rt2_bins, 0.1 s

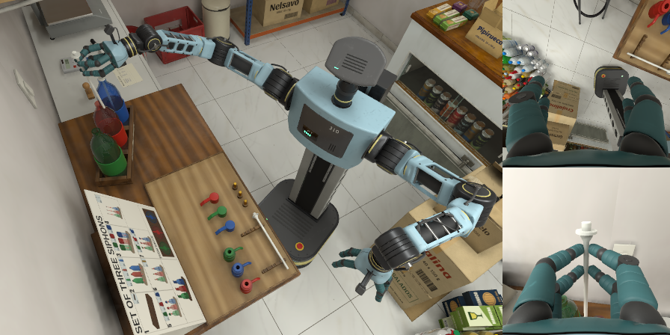R 553 -639 454, 97 -22 -5, -22 -97 -1, 3, tips 19 -9 131, 19 10 131, -19 9 131, -19 -10 131. L 465 346 290, 0 0 -100, 0 -100 0, 112, tips 19 66 131, 19 -66 131, -19 -66 131, -19 66 131. Base. Camera 867 230 1165, -45 -31 -84, -64 76 7

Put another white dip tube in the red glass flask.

0 126 122 128 128 126 130 255 128 128 128 128 128 128 128 128 128 128 128 128 128 128 128 128 128 128 0 128 128 128 128 128 128 128 128 128 128 128 128 128 128 128
